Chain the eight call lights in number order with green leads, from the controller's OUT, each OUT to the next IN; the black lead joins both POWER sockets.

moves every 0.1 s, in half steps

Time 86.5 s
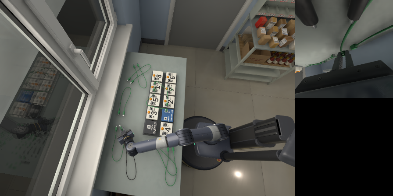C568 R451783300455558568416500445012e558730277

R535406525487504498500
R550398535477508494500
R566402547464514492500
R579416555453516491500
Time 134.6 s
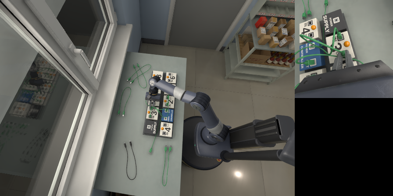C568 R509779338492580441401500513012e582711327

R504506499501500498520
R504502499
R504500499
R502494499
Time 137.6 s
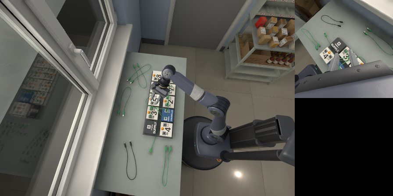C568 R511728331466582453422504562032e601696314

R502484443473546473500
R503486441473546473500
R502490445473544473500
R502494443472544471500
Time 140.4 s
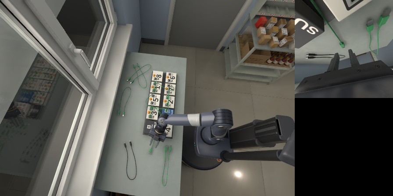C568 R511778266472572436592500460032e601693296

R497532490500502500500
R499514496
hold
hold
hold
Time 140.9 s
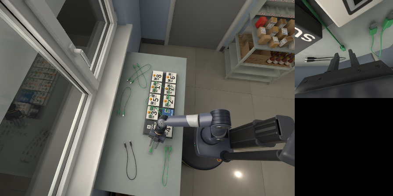C568 R511781265472572436591500459032e599694296

hold
R497500497500498500500
R493504490500496500500
R489510485500496500500
R488514483
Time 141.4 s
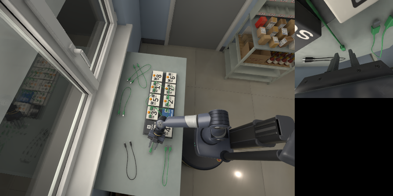C568 R509782263473572436592500461032e596695295

R490520482500498500500
R493524483
R494524487
R498522492
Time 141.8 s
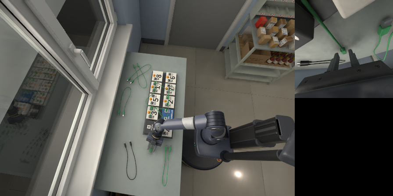C568 R507787259474572436593500462032e592697294

R499516496
R502508499
R502504499
hold
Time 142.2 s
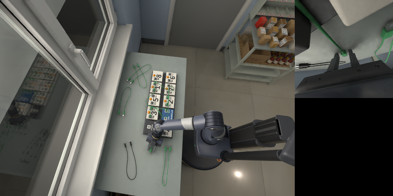C568 R507789259474572436593500462032e591697294

R502504499500500500468
hold
hold
hold
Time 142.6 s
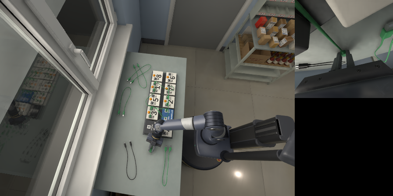C568 R507789259474572435593500462015e591697294

hold
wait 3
R501494502
R501478502
R504448505505496503500
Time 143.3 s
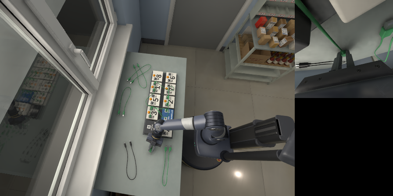C568 R507788259474572436593500462015e592697294

R509426508508492506500
R512422511521480513500
R512428513533470519500
R512434513540464521500
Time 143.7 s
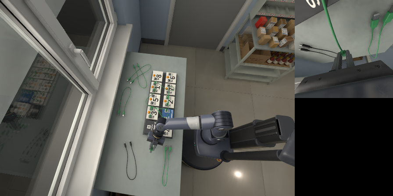C568 R509772261475579444596513477015e601692293

R513444515540464523500
R513450515540464523500
R515452516540464523500
R516454518540464523500
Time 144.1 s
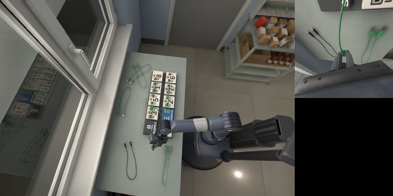C568 R512760264473589463594533511015e610690291

R519454521540464521500
R522458525540464521500
R523462527540464523500
R528468531540464523500
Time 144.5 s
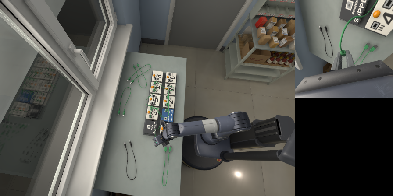C568 R516751269465592482579539546015e620687290

R531474534540464523500
R532484538540464523500
R533492540540464523500
R533500540540464521500
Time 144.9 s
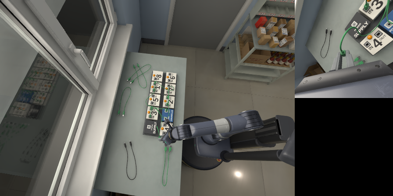C568 R523748277452588498556532576015e634686292

R533506540540464523500
R532516538540464523500
R532528536540464523500
R526554532538468522500
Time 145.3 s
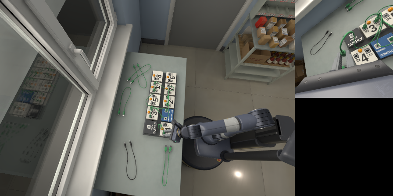C568 R530751285436577508527513595015e648688294

R518578526530472518500
R513586515520482511500
R507580508
R501556504
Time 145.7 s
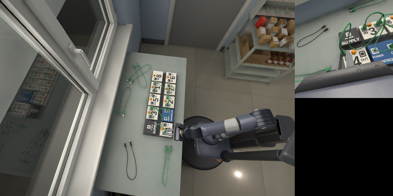C568 R533768289428569510513499599015e648688294

R501536502
R500514500
hold
R501500502
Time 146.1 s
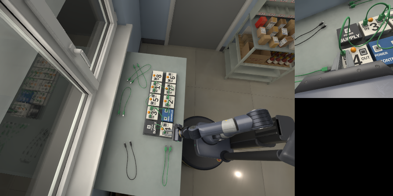C568 R533773289429569510513500599015e645687294

hold
hold
R501502502
R501504502499500502500
R499506502499500504500
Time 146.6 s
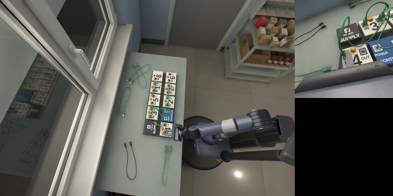C568 R533774289428568509513500599015e645687294

R499506504
R501508502
R501508502
hold
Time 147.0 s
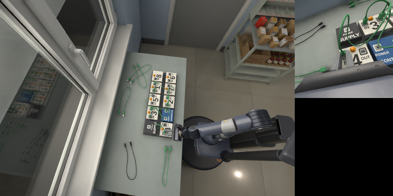C568 R533776290427568509513500599015e644687293

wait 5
R499500502
hold
hold
hold
R500502500
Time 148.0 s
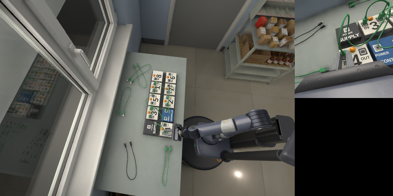C568 R533776290427568509513500599015e644687293

R500504500
R500506500
R501506502
R501508502
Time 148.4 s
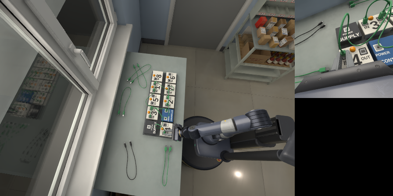C568 R533776290427568509513500599015e643687293

R501508502500500500500
hold
R499504502
R499504502
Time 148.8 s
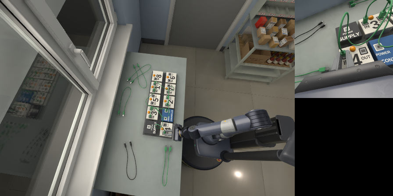C568 R533777290427567509513501599015e643687293

hold
R499506502
R501508502
hold
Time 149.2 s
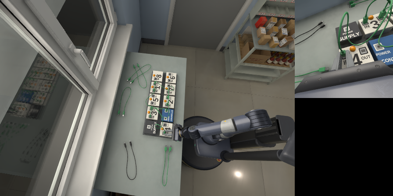C568 R533777290426567509513501599015e643687293

R501508502
R501510502
R501512502
R501510502
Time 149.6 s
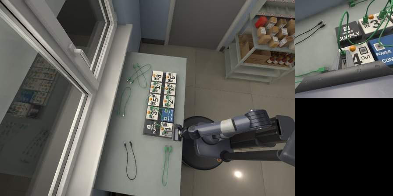C568 R533778290426567509513501599015e642687293

R501512502
R501514502
R501516502
R501518502
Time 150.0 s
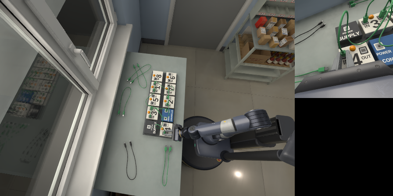C568 R533778290426566509513501599015e642687293

R501520502
R501522502
R501522502
R501520502
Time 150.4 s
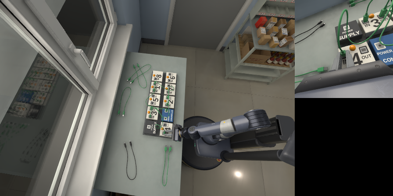C568 R533779290426566509513500599015e641687293

R501522502
R501524502
R502526501500500494500
R503526503500500492500
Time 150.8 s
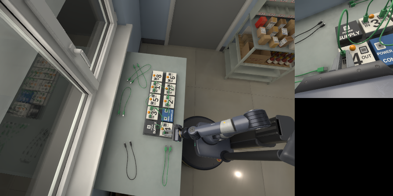C568 R533779290425566509512500599015e641687293

R501528502501500489500
R498500501500500500500
hold
hold
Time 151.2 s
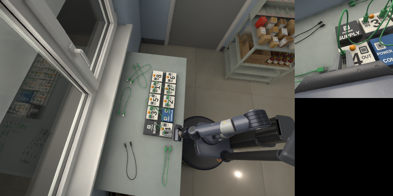C568 R533779290425566509512500599015e641687293

hold
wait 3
R498496501
R498492501
R498490501
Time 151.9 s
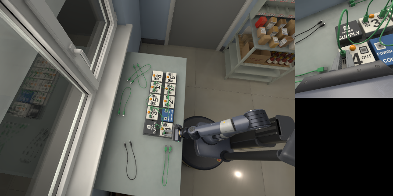C568 R533779290426567509512500599015e641687293

R500488500
hold
hold
hold
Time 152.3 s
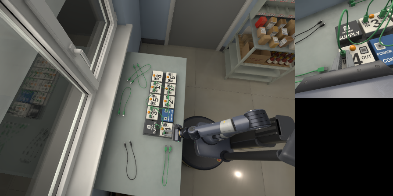C568 R533779290426567509513500599015e642687293

hold
R498502501
R498512501
R498516501
R498520501
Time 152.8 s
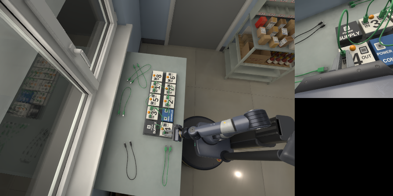C568 R533779290425565510513500599015e641687293

hold
hold
R498512501
R498506501499500496517
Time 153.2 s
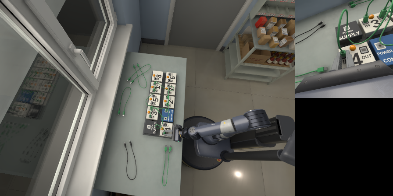C568 R533779290425565510513500599015e641687293

R498502501
R498500501
hold
R502500501
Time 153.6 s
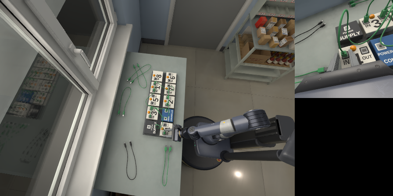C568 R532779289425566509512500599032e641687293

R507496502
R511490501
R520480498
R530470497
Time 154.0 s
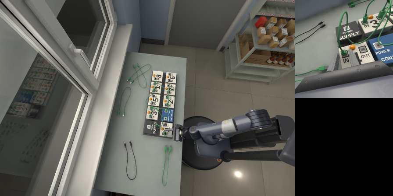C568 R535777289426566509513500599032e645687294

R543446496
R552428493
R542438494
R518470499
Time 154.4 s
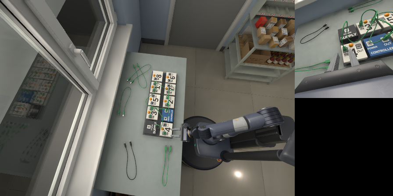C568 R544764288425566509512500599032e664692298

R501494502
hold
hold
hold
R498492494500498500500
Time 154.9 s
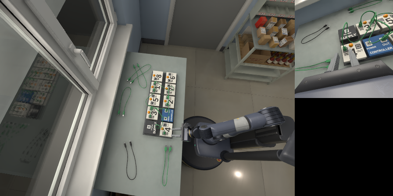C568 R545763288426566509513500599032e665692298

R496480487503496497500
R493470477509492489500
R491464469516486478500
R490464466524478470500
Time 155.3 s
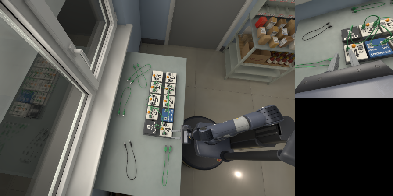C568 R543757283431572510506492600032e662691300

R490468466529474464500
R489474464532472459500
R488480462532470459500
R488488460532470459500
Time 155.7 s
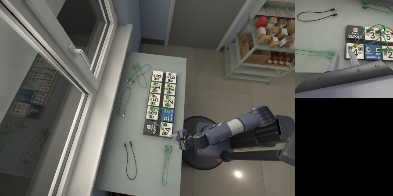C568 R541751275451586516480472594032e647687297

R488494460532472459500
R488500460532472459500
R490506459532472459500
R490514461532472459500
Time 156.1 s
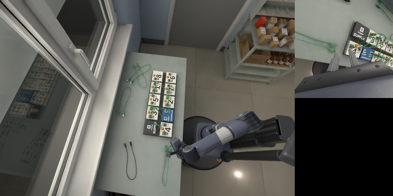C568 R538751266475592529450461578032e627687289

R490522466532470461500
R490528467532470461500
R491530471532472459500
R492534475532472459500
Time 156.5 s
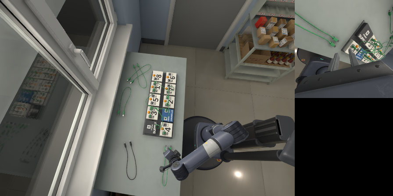C568 R536756258494587548424465554032e609691276

R494538479532470459500
R496540480532470459500
R495542483534472460500
R496546487532472461500
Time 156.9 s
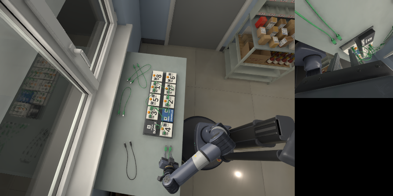C568 R535765254506573568406481529032e596700264

R497554489530472462500
R498562494521480473500
R499568502514486483500
R500552508506494492500
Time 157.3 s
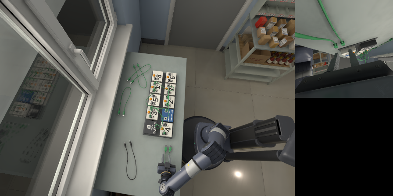C568 R534778252508558581401499511032e588709254

R501532510
hold
R501502504
hold
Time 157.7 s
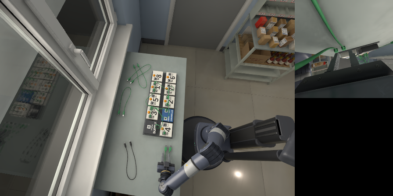C568 R534782253509557581401500511032e586710254

hold
R500500508500502500500
R499504517500506500500
R498506528500506500500
R500510534500504500500
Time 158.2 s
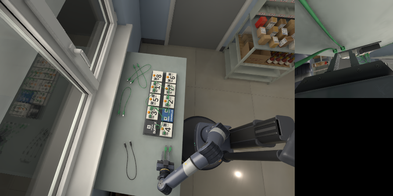C568 R534783257511557581401500514032e585710255

R503512530500504500500
R504516528
R502516520
R502514514
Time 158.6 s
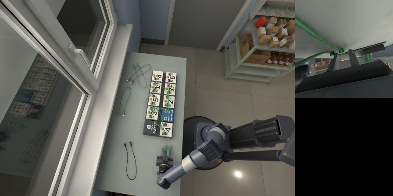C568 R534787262513557581401500516032e585709257

R502510506
R503506503500500500468
R507502502
R511500501
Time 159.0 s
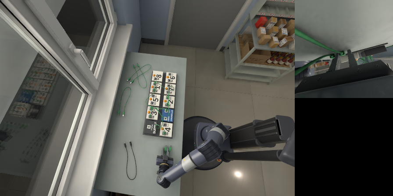C568 R534789263513557581401500515020e584709257

hold
hold
hold
R502488501
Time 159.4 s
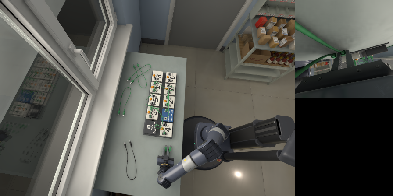C568 R535788263513557581401500515015e585709257

R502472501
R500444508497502505500
R500424515493508511500
R502416520484520522500
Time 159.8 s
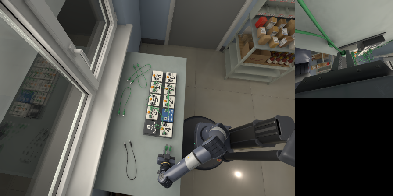C568 R535776265513561578402496520015e589704261

R503420522474530533500
R501430525470534538500
R501438525470534540500
R502444527472534540500
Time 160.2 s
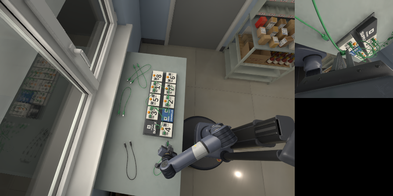C568 R535761270510580559415476547015e600695273

R501446531470536540500
R502452535470534540500
R501454539470534540500
R501458546468534541500
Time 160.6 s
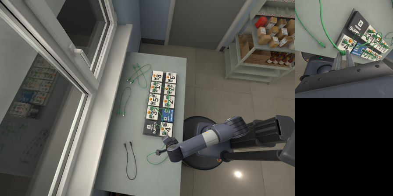C568 R535751277497592539440467573015e614689284

R501468552470534540500
R503476558470536540500
R501486560470534540500
R501496558470534540500
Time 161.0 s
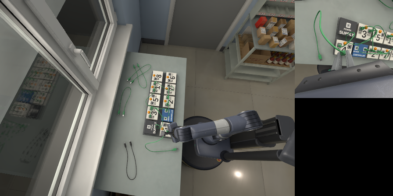C568 R535747290476595520471473592015e631686292

R501504558470534540500
R501514558470534540500
R500526554472534540500
R500552548474532537500
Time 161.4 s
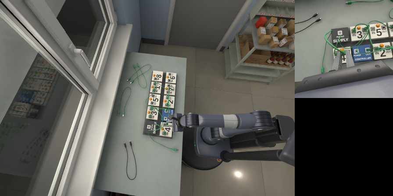C568 R535752302452587509502491600015e645687292

R501576537478526532500
R499584523487516519500
R500580513495506506500
R500562506
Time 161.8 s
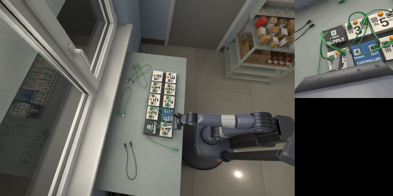C568 R535769306443582507513500599015e646687290

R501538502
R500518500
hold
hold
hold
